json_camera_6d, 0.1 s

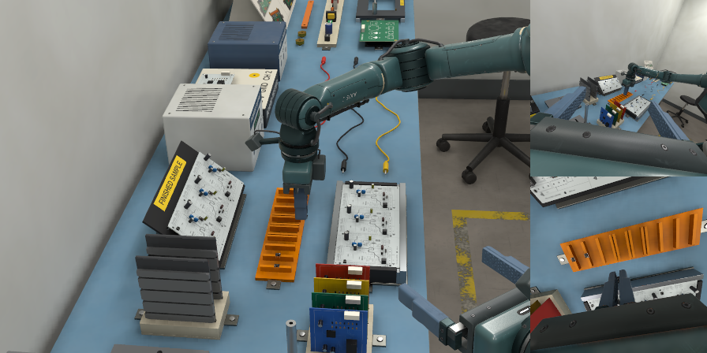R 66 63 1386, 5 84 54, 15 -54 83, 5. L 208 112 843, -49 -39 78, 87 -30 39, 110. Base. Camera 881, -5 -84 -54
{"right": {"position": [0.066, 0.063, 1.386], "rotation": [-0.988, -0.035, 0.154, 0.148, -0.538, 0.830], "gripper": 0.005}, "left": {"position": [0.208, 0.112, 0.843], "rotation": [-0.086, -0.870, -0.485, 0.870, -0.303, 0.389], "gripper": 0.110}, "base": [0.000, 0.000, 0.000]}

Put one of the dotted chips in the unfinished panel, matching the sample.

{"right": {"position": [0.115, 0.048, 1.398], "rotation": [-0.987, -0.028, 0.157, 0.147, -0.544, 0.826], "gripper": 0.000}, "left": {"position": [0.208, 0.112, 0.843], "rotation": [-0.086, -0.870, -0.485, 0.870, -0.303, 0.389], "gripper": 0.110}, "base": [0.000, 0.000, 0.000]}
